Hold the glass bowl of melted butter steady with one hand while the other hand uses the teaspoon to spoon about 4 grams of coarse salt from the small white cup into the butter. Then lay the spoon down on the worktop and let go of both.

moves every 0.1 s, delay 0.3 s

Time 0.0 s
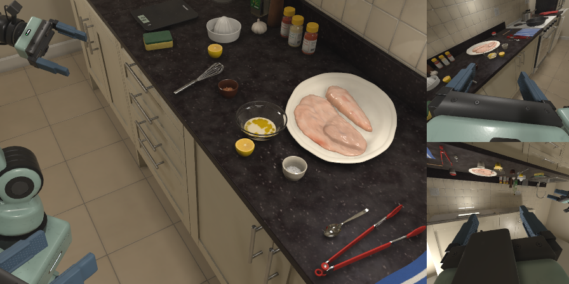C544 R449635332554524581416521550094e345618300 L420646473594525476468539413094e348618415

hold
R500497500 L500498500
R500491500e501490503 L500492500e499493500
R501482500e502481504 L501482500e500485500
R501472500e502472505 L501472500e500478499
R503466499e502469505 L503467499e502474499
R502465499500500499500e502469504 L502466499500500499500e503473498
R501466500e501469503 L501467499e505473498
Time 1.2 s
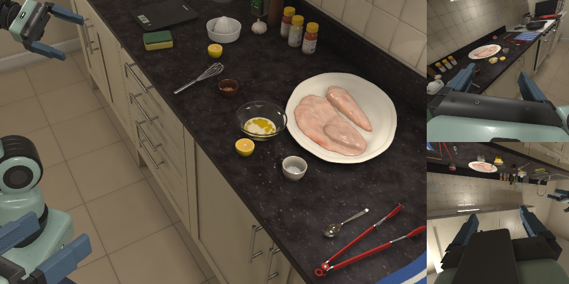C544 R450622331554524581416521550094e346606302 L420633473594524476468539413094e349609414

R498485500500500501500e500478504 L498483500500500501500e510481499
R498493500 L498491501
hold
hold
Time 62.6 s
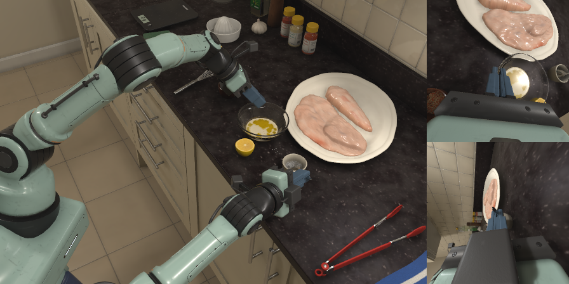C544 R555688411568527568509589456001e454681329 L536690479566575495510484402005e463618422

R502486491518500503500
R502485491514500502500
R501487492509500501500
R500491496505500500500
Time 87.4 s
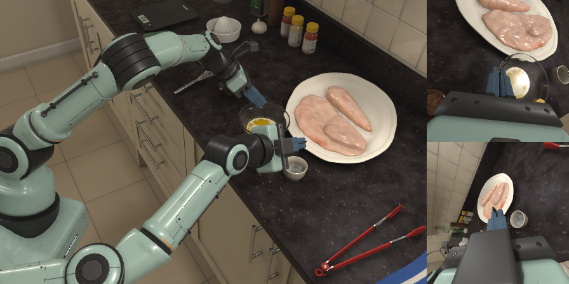C544 R552669415572542556513571430001e455662334 L537690479567574495510484402005e463618423

hold
hold
hold
R500504500499500500500
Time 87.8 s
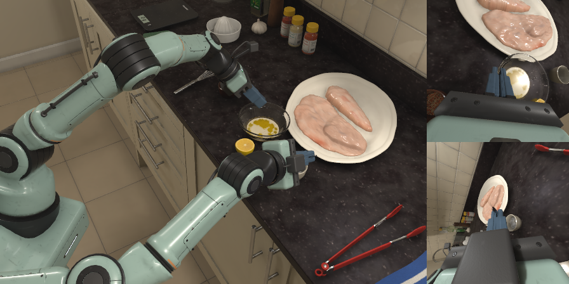C544 R555671410569542559511574434001e456663332 L537690479567574495510484402005e463618423

R500509501498500499500
R500518501497500499500
R500525502496500499500
R500527502496500500500
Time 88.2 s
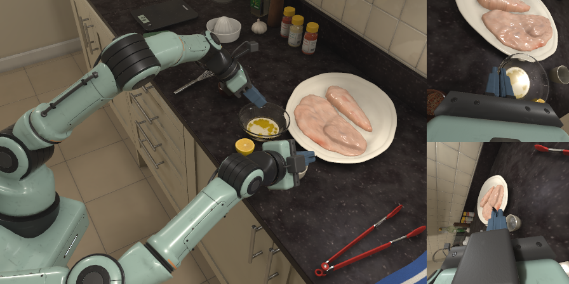C544 R555671410569542559511574434001e456663332 L537690479567574495510484402005e463618423

R500524501496500500500
R500521500500500500500
R501518498505500501500
R501516497513500502500
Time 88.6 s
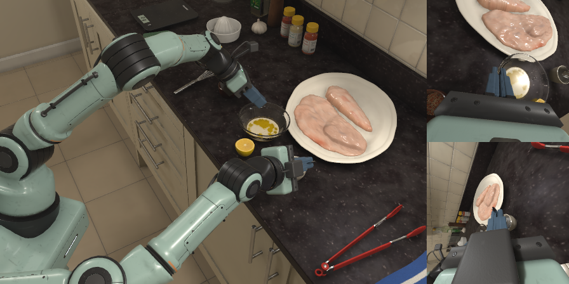C544 R555677410570543557512571431001e456666332 L537690479567574495510484402005e463618423

R501514496518500503500
R500514498521500503500e497532489
R500513499521500503500e496532492
R500510501516500503500
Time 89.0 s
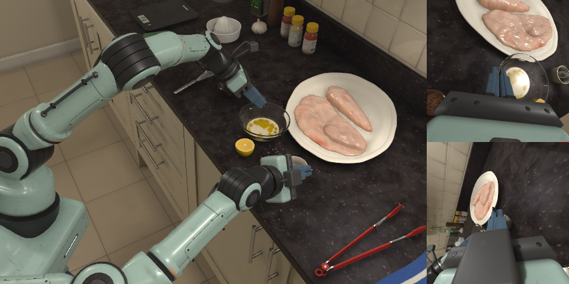C544 R555683410570542558512574433001e456670331 L537690479567574495510484402005e463618423

R500505501510500502500
R500501500508500502500
R500498500510500502500
R500497499514500502500
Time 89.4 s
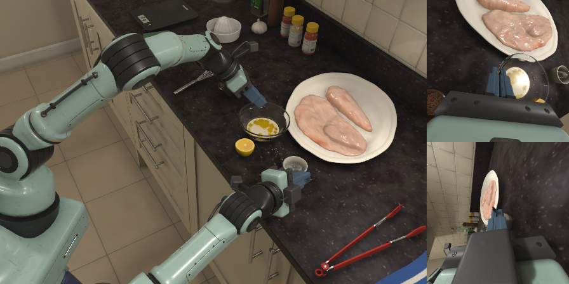C544 R555687410568530567509587452001e454679327 L537690479567574495510484402005e463618423

R501494497516500502500
R502490493518500503500
R502486490517500503500
R502485490514500502500
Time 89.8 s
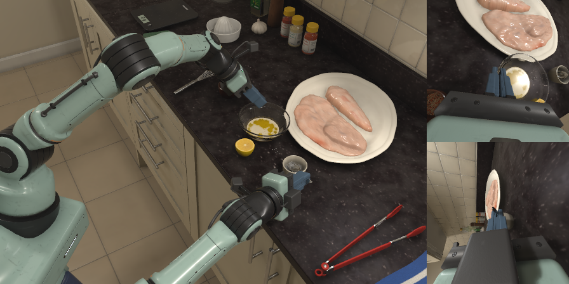C544 R555687410568524569507592461001e454682327 L537690479567574495510484402005e463618423

R501488492509500501500
R501492495505500500500
hold
R500498499
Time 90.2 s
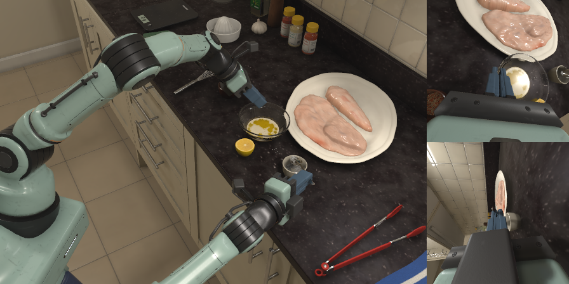C544 R555684407567513573504598478001e453686325 L537690479567574495510484402005e463618423

hold
hold
hold
R496499504500503500500e500500495
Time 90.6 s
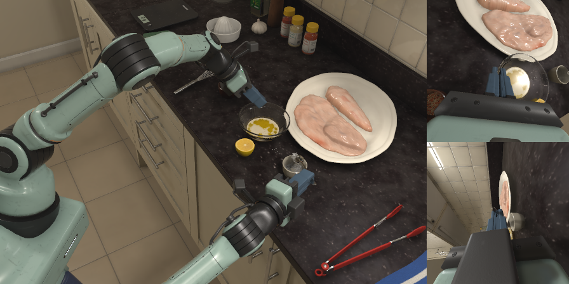C544 R556682406567510573504598483001e453687325 L537690479567574495510484402005e463618423

R491498508500506501500e499503493
R485497512500509500500e497512496
R483495514500511500500e493522506
R482495514500513500500e490529515
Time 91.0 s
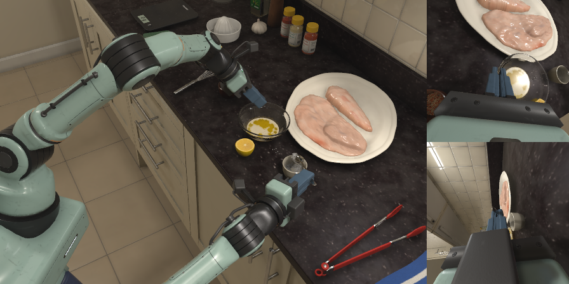C544 R555682406568510573504598483001e453687324 L537690479567574495510484402005e463618423

R482493515500514500500e490529522
R478491519500518500500e490525529
R474490525499521500500e493515532
R469489531497523499500e499499535
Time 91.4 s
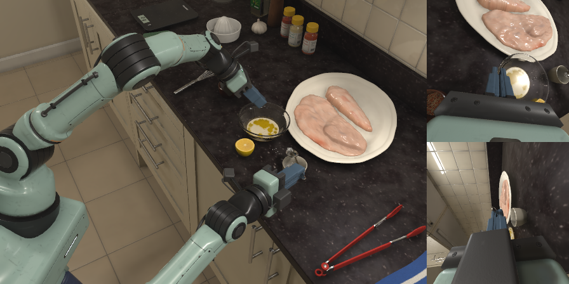C544 R550681410575511566502598482001e451692325 L537690479567574495510484402005e463618423

R466488537494524499500e504480537
R466488541490522498500e508462541
R467489544486520499500e508448548
R472490542483516499500e504442549
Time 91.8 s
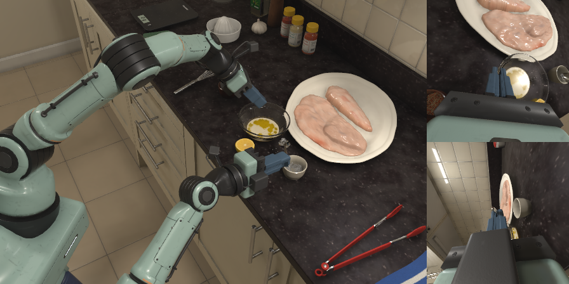C544 R543679418586512549497598480001e449698334 L537690479567574495510484402005e463618423

R478490538481512498500e500443546
R487491528480505498500e498451534
R494491521478499498500e498462521
R500492516477494498500
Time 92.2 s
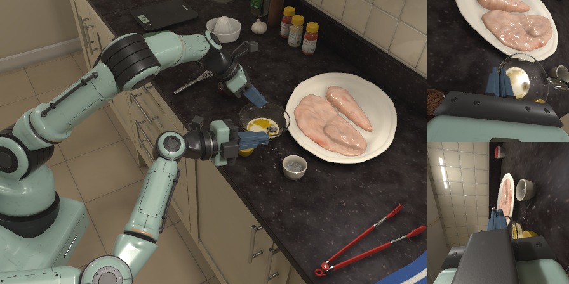C544 R532675431595516528493595468001e451685347 L537690479567574495510484402005e463618423

R502493516477491499500
R502494516477489499500
R502495517477489499500
R501496517476489498500
